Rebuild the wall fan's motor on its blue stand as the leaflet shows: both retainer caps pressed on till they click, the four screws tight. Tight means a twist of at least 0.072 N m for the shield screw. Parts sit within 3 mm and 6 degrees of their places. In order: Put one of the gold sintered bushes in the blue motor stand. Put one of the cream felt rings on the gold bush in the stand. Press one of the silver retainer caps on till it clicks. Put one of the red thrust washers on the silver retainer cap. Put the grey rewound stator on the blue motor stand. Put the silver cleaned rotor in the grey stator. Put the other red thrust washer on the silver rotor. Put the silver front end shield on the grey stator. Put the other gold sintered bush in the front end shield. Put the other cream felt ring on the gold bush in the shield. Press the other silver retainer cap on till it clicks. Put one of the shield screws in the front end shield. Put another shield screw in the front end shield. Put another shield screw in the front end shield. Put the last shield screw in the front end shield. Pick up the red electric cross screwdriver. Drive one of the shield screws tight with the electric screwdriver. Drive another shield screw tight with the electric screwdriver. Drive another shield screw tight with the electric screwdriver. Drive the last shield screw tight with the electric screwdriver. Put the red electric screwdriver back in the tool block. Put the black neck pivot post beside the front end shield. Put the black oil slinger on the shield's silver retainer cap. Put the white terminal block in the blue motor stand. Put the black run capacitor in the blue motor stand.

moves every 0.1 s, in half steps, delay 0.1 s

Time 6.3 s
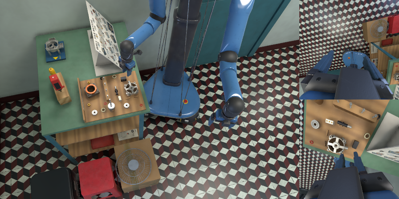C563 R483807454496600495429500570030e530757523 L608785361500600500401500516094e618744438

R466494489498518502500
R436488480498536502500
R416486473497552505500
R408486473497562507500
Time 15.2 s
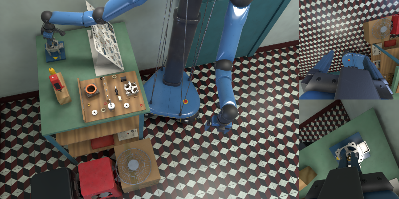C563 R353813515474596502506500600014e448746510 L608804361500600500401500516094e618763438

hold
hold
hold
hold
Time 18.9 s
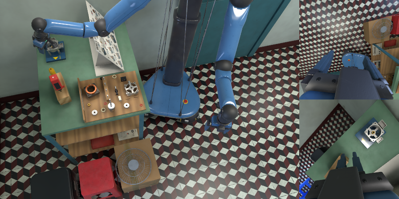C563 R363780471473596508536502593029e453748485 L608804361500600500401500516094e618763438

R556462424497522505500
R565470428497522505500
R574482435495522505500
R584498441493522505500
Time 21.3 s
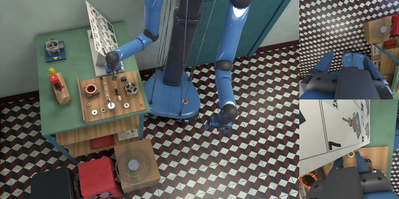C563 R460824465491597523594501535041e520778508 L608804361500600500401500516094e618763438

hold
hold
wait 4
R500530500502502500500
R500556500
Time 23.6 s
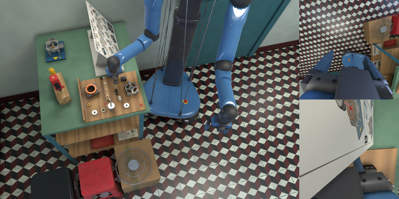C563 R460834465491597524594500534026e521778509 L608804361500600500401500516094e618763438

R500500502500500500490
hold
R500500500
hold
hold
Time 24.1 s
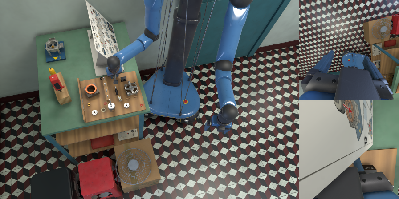C563 R460834465491597524594500534025e521778509 L608804361500600500401500516094e618763438

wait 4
R500500500500500500508
hold
hold
hold
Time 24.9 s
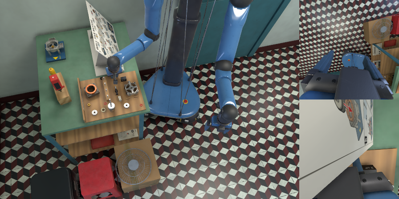C563 R460834465491597524594500534023e521778509 L608804361500600500401500516094e618763438

hold
hold
R500500500500500500509
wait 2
R500486500500500500509
R500470500
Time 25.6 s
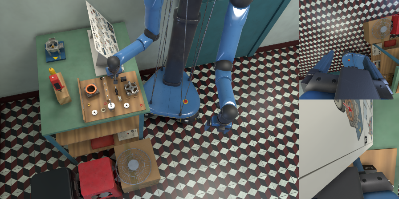C563 R460834465491597524594500534025e521778509 L608804361500600500401500516094e618763438

R500456502
R495448497
R470448477497496505509
R444450457493490509500
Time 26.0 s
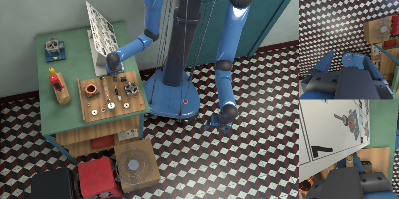C563 R459824464491597523594501535025e519779507 L608804361500600500401500516094e618763438

R428448447493486509500
R422448448495484509500
R419446453497484509500
R418444457497482507500
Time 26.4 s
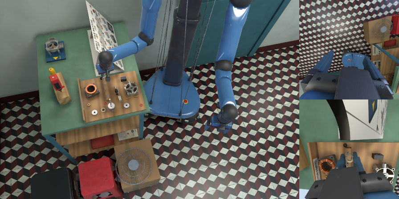C563 R446814454483597518590508543026e511778498 L608804361500600500401500516094e618763438

R417444463499480506500
R416444469501480506500
R413444476501480504500
R412444482503480504500
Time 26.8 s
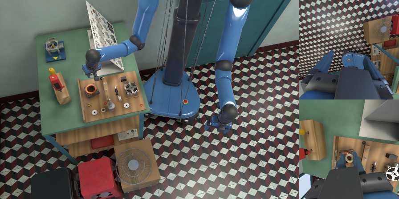C563 R425800445476596514581512557026e493773484 L608804361500600500401500516094e618763438

R411442489503480504500
R412440494502478502500
R414438504504476501500
R415438512504478501500
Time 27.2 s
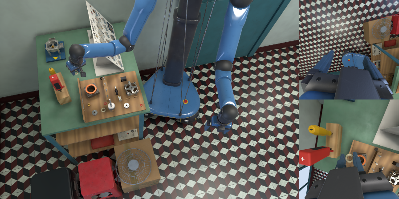C563 R405787443473595512570511570026e478765478 L608805361500600500401500516094e618763438

R418440518504478501500
R417442524504476501500
R415452535504476499500
R414468545504478499500
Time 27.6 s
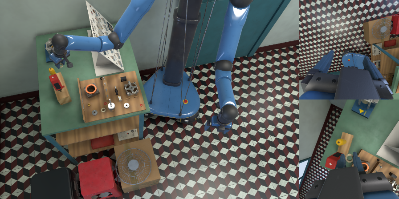C563 R386774448470595510557509582026e463755476 L608805361500600500401500516094e618763438

R418492554504478499500
R423516561504478497500
R430534566504478497500
R439544571504478499500
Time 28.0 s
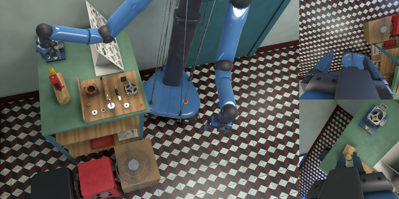C563 R368774460471595508542505591026e454748482 L608804361500600500401500516094e618763438

R449552573504478499500
R456556576502478498500
R464560577502480498500
R471562580502482498500
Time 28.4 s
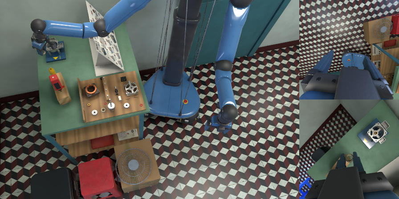C563 R358784475472596506528502596026e450746489 L608804361500600500401500516094e618763438

R479562581502482498500
R485560582502482498500
R492560585502484498500
R496558586500486498500
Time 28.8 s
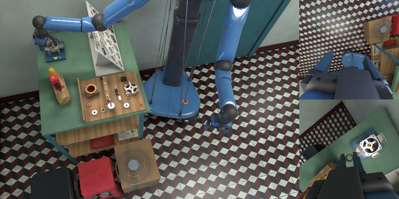C563 R352799495474596503513500599026e447745501 L608804361500600500401500516094e618763438

R502556583500490498500
R507550576500494500500
R507536556
R506522534500500500500
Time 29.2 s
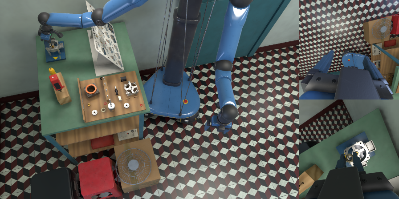C563 R352810510475597501506500600026e447745507 L608804361500600500401500516094e618763438

R505508515
hold
R500500500
hold
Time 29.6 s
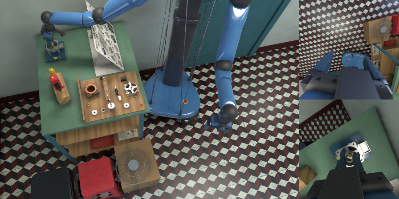C563 R353813515475597501506500600026e447745510 L608804361500600500401500516094e618763438

hold
hold
hold
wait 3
R502520500
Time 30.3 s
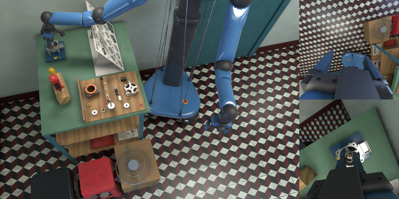C563 R353813515475597501506500600026e447745510 L608804361500600500401500516094e618763438

R502540500
R500534500
R498518500
R500512500
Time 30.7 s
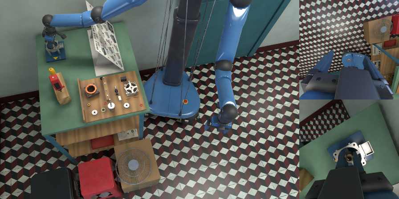C563 R353820515475597501506500600026e446743510 L608804361500600500401500516094e618763438

R502512500
R502512502
hold
hold
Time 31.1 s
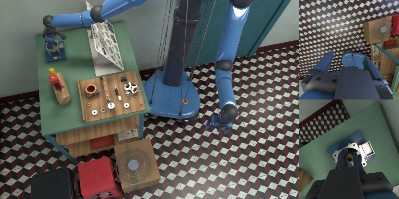C563 R353820515474597501506500600025e445742510 L608805361500600500401500516094e618763438

R500506500
R500504500
R500502498
hold
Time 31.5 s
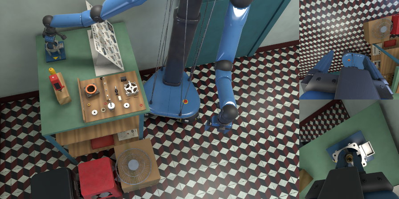C563 R353821515474597501506500600025e445742510 L608805361500600500401500516094e618763438

R502502500
R504502499
hold
R502502502
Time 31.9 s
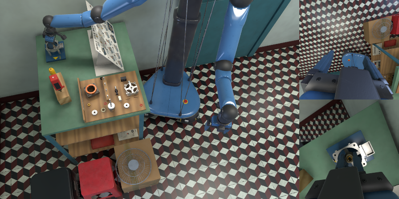C563 R353821515474597501506500600025e446743510 L608804361500600500401500516094e618763438

hold
R501502504
hold
R498502500
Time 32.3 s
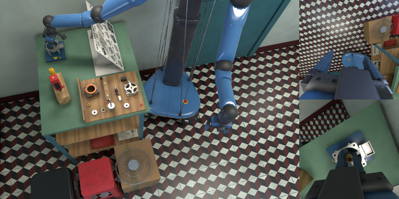C563 R353821515474597501506500600025e445743510 L608804361500600500401500516094e618763438

hold
R498502498
R500504498
R500506500
hold
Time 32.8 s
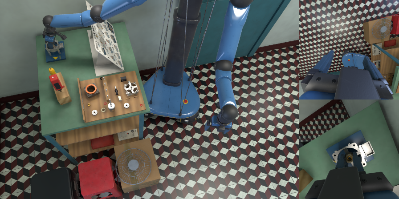C563 R353821515474597501506500600026e445742510 L608804361500600500401500516094e618763438

hold
R500506500500500498510
hold
hold
hold
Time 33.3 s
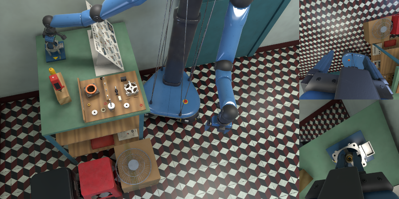C563 R353821515475597501506500600026e444741510 L608805361500600500401500516094e618763438

R500504500
hold
R500484500
R502462500
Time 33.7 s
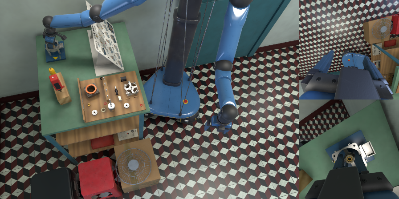C563 R353822515475597501506500600036e444741510 L608804361500600500401500516094e618763438

R502460500
R502480500
R500494500
hold
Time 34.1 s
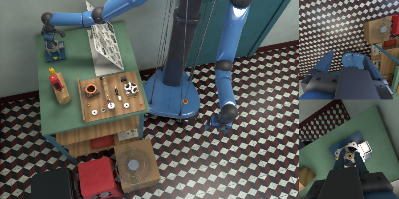C563 R354815515475597501506500600036e447745510 L608804361500600500401500516094e618763438

hold
hold
hold
hold
hold
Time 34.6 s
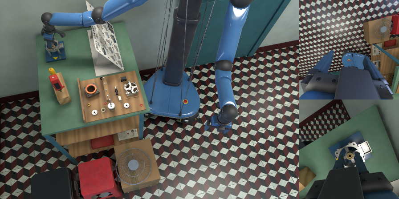C563 R353815515475597501506500600036e447744510 L608804361500600500401500516094e618763438

hold
R495474470
R493448436
R496436417
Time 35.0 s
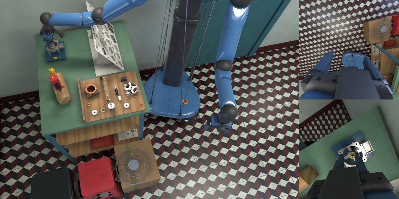C563 R352810508475597501506500600036e447745506 L608804361500600500401500516094e618763438

R502438413
R510438411
R516440412500500500512
R522442413
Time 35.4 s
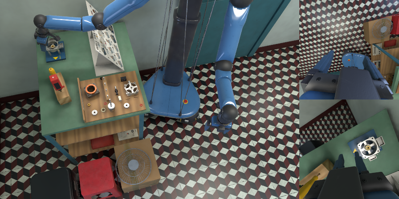C563 R354796489475597501506500600036e448746497 L608805361500600500401500516094e618763438

R526444413
R534446413
R540448414
R547452415
